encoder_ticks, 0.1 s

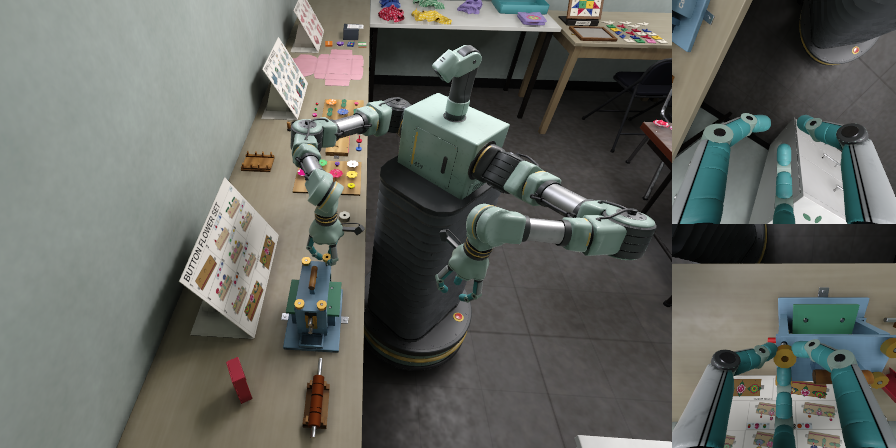R joints 98 10 -91 77 -119 112 -163, 540 1 185, 0 0 -100, 97 26 0, 21, tips 0 -17 147, 17 9 147, -16 10 146. L joints 131 67 -119 121 -104 103 -140, 391 330 235, 4 -9 -100, -93 -37 -1, 36, tips 0 26 147, 22 -13 146, -23 -13 147. Torso joints 340. Base. Camera 1017 582 1056, -47 -54 -70, -75 66 0
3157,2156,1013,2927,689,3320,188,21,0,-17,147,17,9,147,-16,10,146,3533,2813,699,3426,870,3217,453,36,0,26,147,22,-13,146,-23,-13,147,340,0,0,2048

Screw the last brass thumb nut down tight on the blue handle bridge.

3158,2158,1014,2931,689,3321,189,6,0,-8,143,5,2,141,-7,3,141,3533,2813,699,3426,870,3217,454,35,0,26,147,22,-13,146,-23,-13,147,340,0,0,2048
